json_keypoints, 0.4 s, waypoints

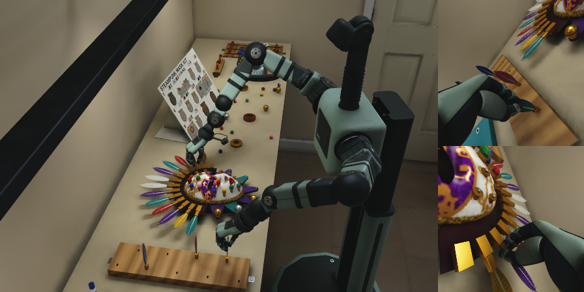R 574 -198 61, 3 -1 -100, 93 36 2, 4, tips 14 31 104, 20 48 105, 6 47 105, -8 36 46. L 502 297 116, 1 0 -100, -96 27 -1, 0, tips 13 -32 104, 17 -43 105, 3 -42 105, -10 -38 102. Base. Camera 615 1317 1249, -7 -80 -59, -99 10 -1
{"right": {"points": [570.8, -197.4, 180.8, 562.7, -202.6, 60.6, 585.4, -193.9, 61.1], "thumb": [13.9, 30.8, 104.4], "index": [19.8, 48.3, 105.0], "middle": [6.2, 47.0, 104.7], "ring": [-8.4, 35.9, 46.5]}, "left": {"points": [501.5, 297.5, 236.4, 492.7, 300.1, 116.4, 511.9, 294.8, 116.5], "thumb": [12.9, -31.7, 103.8], "index": [17.0, -43.1, 104.7], "middle": [3.0, -41.9, 105.5], "ring": [-10.3, -38.3, 102.1]}, "base": [0.0, 0.0, 0.000]}

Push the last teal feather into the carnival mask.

{"right": {"points": [570.2, -193.8, 181.1, 564.1, -198.2, 60.9, 582.8, -191.0, 61.4], "thumb": [14.4, 46.8, 98.4], "index": [18.1, 41.6, 102.7], "middle": [5.1, 39.1, 100.9], "ring": [-8.3, 35.5, 46.8]}, "left": {"points": [501.4, 297.7, 236.5, 492.5, 300.1, 116.5, 511.8, 294.7, 116.6], "thumb": [13.6, -42.1, 100.3], "index": [16.6, -35.8, 101.9], "middle": [4.1, -36.9, 102.5], "ring": [-10.3, -38.1, 102.1]}, "base": [0.0, 0.1, 0.000]}
